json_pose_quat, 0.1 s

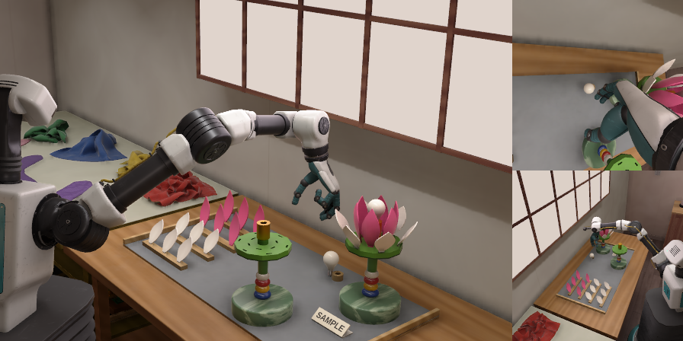R 499 -581 207, -15 43 -89, 27 -85 -46, 65, tips 15 7 124, 24 87 125, 7 86 125, -10 40 66, -21 39 59. Base. Camera -1189 -1032 915, 89 32 -33, 34 -94 1
{"arm": {"position": [0.499, -0.581, 0.207], "rotation": [0.233, -0.960, -0.150, 0.043], "gripper": 0.065, "thumb": [0.015, 0.007, 0.124], "index": [0.024, 0.087, 0.125], "middle": [0.007, 0.086, 0.125], "ring": [-0.010, 0.040, 0.066], "little": [-0.021, 0.039, 0.059]}, "base": [0.000, 0.000, 0.000]}

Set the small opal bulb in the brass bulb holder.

{"arm": {"position": [0.514, -0.609, 0.164], "rotation": [0.221, -0.965, -0.139, 0.037], "index": [0.024, 0.088, 0.125], "middle": [0.007, 0.086, 0.126], "ring": [-0.010, 0.040, 0.065]}}
